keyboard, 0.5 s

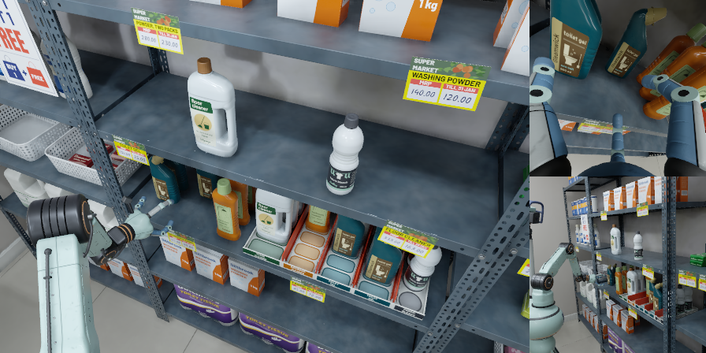R -337 962 850, 53 26 81, 83 -1 -55, 111, tips 0 -96 140, 40 24 147, -42 24 146. Base. Camera 1071, 0 69 72, 100 0 0

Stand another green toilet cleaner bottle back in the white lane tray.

> a37 f1 w36
